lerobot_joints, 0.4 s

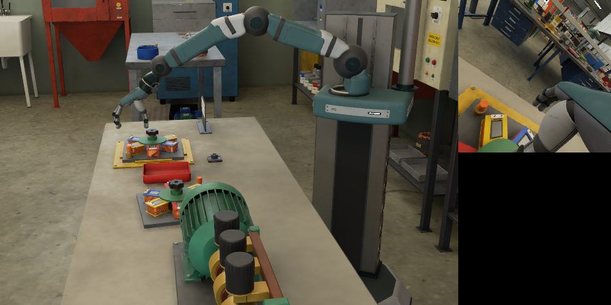R joints 71 61 60 22 0, 320 -706 111, 0 0 -100, 33 -95 0, 83, tips 14 -3 124, 21 94 125, 4 94 125. Torso joints 635. Base. Camera 1955 343 681, -87 -36 -33, -38 92 -1
{"j1.pos": 70.9, "j2.pos": 61.1, "j3.pos": 59.9, "j4.pos": 22.1, "j5.pos": 0.1, "grip.pos": 86, "thumb_x.pos": 14.2, "thumb_y.pos": -3.5, "thumb_z.pos": 123.8, "index_x.pos": 21.3, "index_y.pos": 94.0, "index_z.pos": 125.2, "middle_x.pos": 3.6, "middle_y.pos": 94.4, "middle_z.pos": 125.1, "t1.pos": 634.8, "forward.pos": 0.0, "left.pos": 0.0, "turn_left.pos": 0.0}

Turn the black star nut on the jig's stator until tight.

{"j1.pos": 69.6, "j2.pos": 54.3, "j3.pos": 73.8, "j4.pos": 15.0, "j5.pos": 0.1, "grip.pos": 84, "thumb_x.pos": 14.6, "thumb_y.pos": -1.7, "thumb_z.pos": 124.2, "index_x.pos": 21.3, "index_y.pos": 93.9, "index_z.pos": 125.1, "middle_x.pos": 3.7, "middle_y.pos": 94.6, "middle_z.pos": 125.1, "t1.pos": 634.7, "forward.pos": 0.1, "left.pos": 0.0, "turn_left.pos": 0.0}
